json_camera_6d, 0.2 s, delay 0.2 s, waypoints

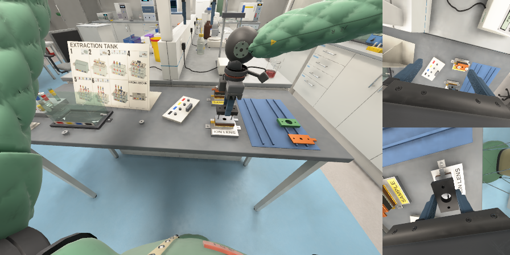R 139 -74 495, 0 72 69, -7 69 -72, 45. L 32 -479 574, 0 72 69, 100 5 -5, 110. Base. Camera 390, 0 -72 -69
{"right": {"position": [0.139, -0.074, 0.495], "rotation": [0.997, 0.049, -0.052, -0.071, 0.693, -0.718], "gripper": 0.045}, "left": {"position": [0.032, -0.479, 0.574], "rotation": [0.070, -0.691, 0.719, 0.998, 0.048, -0.051], "gripper": 0.110}, "base": [0.000, 0.000, 0.000]}

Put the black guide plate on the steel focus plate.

{"right": {"position": [0.139, -0.067, 0.501], "rotation": [0.997, 0.052, -0.051, -0.073, 0.693, -0.717], "gripper": 0.036}, "left": {"position": [0.032, -0.479, 0.574], "rotation": [0.070, -0.692, 0.719, 0.998, 0.048, -0.051], "gripper": 0.110}, "base": [0.000, 0.000, 0.000]}
